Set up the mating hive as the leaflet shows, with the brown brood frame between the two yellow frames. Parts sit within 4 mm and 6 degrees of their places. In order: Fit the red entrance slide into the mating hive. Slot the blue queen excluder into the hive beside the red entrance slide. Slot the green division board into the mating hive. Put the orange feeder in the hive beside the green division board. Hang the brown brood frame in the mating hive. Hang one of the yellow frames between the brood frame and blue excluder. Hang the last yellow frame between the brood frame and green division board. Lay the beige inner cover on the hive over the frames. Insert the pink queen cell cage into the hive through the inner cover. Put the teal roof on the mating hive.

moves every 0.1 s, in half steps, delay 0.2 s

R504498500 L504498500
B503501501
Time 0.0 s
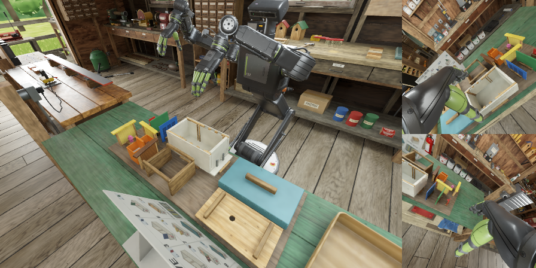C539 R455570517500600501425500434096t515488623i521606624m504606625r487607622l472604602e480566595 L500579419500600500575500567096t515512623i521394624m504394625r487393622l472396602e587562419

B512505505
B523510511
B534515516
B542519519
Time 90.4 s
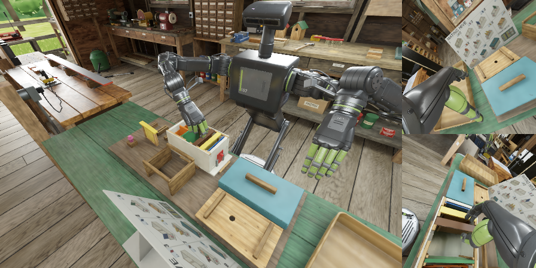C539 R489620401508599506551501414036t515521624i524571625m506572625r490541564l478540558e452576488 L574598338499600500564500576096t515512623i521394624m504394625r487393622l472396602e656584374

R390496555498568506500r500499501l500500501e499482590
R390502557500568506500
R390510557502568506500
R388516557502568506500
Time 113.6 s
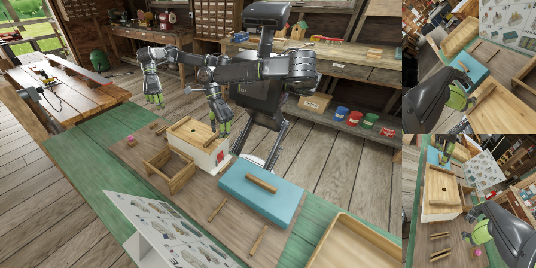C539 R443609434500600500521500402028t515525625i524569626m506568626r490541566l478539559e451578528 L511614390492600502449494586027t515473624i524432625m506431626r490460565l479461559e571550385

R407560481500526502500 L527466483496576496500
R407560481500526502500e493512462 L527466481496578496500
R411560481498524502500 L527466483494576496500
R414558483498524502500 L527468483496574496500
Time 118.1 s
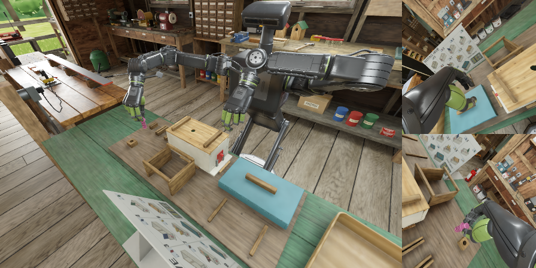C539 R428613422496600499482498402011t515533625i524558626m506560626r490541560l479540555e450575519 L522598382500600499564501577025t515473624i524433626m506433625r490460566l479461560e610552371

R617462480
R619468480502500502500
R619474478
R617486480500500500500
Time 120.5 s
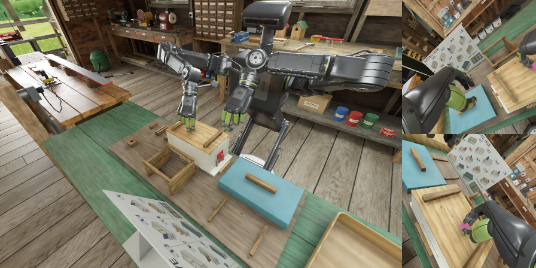C539 R483623411498600500482499402011t515533625i524558626m506560626r490542560l478540554e452567503 L522598382500600499564501577025t515473624i524433626m506433625r490460566l479461560e610552371

hold
Rt499504499i500498500m500495498
Rt500502500i500499500m500498500
Rt500499500i500501500m500501500
Rt500497500i500504500m500504500
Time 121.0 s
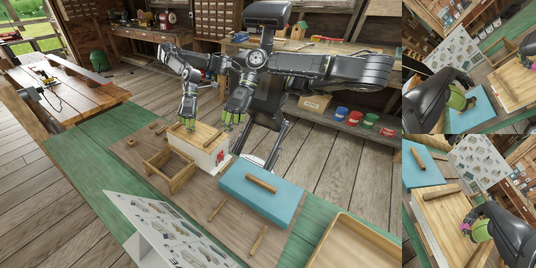C539 R483624411497600499482499402011t515533625i524558626m506560626r490542560l478540554e452568502 L522598382500600499564501577025t515473624i524433626m506433625r490460566l479461560e610552371

Rt500495500i500506500m500506500
Rt500494500i500508500m500507500r500500502l500500502
Rt500496499m500504499r500500503l500499504
Rt500499499r499500503
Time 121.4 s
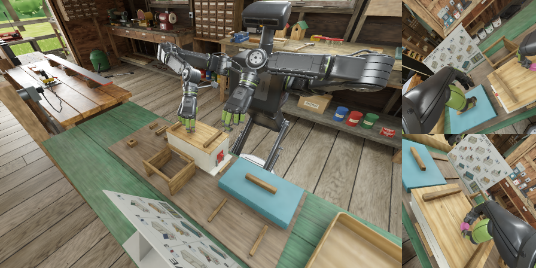C539 R483624411497600499482499402021t515528625i524563626m506565626r490542560l478540554e452568502 L522598382500600499564501577025t515473624i524433626m506433625r490460566l479461560e610552371

Rl501499503
Rr500500502
R500496502 L504500500t500503500i500498500m500497500
R496482506 L510510492
R490464514r500499501 L521524481t500502500m500498500e526512493
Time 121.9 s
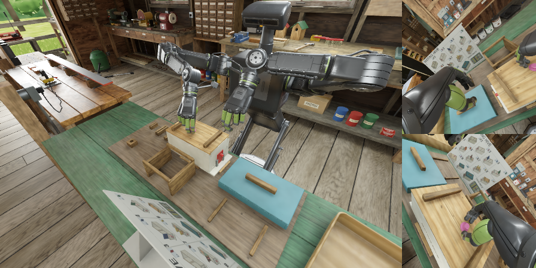C539 R483624411498600499482499402026t515526624i524568626m506568625r490541564l479539559e452568502 L522598382500600499564501577025t515473624i524433626m506433625r490460566l479461560e610552371

R469448533 L535542463
R450438553r500499501 L548558449
R438436564500500498500 L556570442
R430440572 L558574440
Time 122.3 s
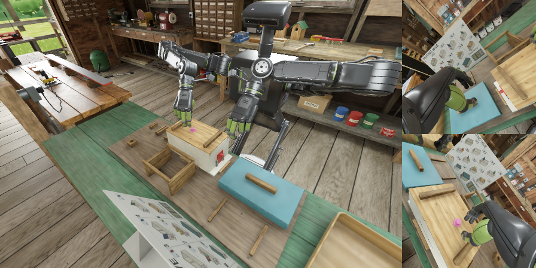C539 R478615416497600499482499402026t515526624i524568626m506568625r490540566l479539559e452566508 L527606375500600499564501577030t515476624i524431626m506430625r490460566l479461560e615555369

R430446572e510512578 L558574438
R436452566502502498500 L558574438
R450462551 L554574442500500502500
R467474533 L548570449
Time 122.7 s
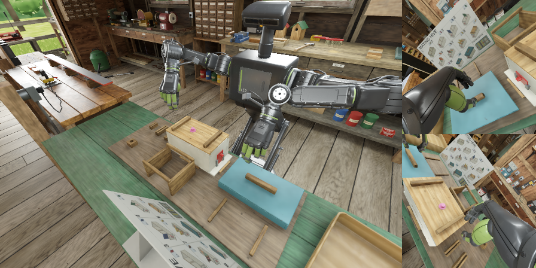C539 R463603431499600499482499402026t515526624i524568626m506568625r490540566l479539559e452569527 L540622362500600500564501577030t515476624i524431626m506430625r490460566l479461560e630568366

R486486516 L535556463500500500500
L523540479
L510518492
hold
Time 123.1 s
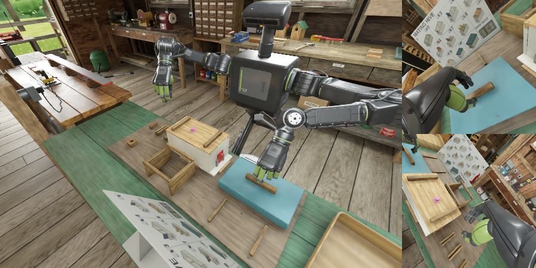C539 R457599437500600500481500402026t515526624i524568626m506568625r490540566l479539559e454571533 L549636352499600500564500577030t515476624i524431626m506430625r490460566l479461560e641578368

L500498502
hold
L500500502
L500512500e494498498
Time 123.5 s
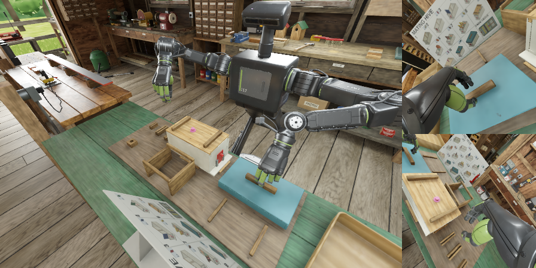C539 R457599437500600500481500402026t515526624i524568626m506568625r490540566l479539559e454571533 L549638351499600500564501577030t515476624i524431626m506430625r490460566l479461560e642579368

L498524498e492500498
L498530498
L500530500
L502518502
